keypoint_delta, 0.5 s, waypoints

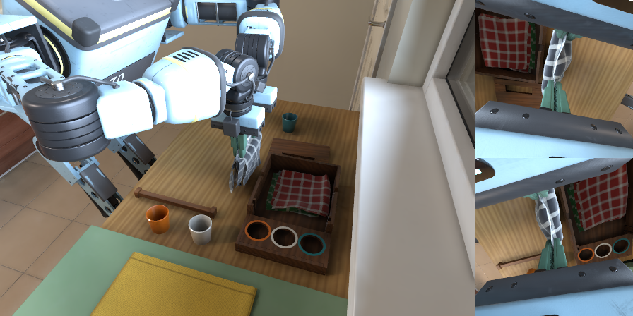R 3 461 608, 5 100 6, 93 -2 -37, 3. L 35 463 694, 1 100 -7, -93 3 37, 3. Base. Camera 605, 0 62 78, 100 0 0

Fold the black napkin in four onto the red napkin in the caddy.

R584541465513502491523497491 L580543470522500491515497497 B500500500
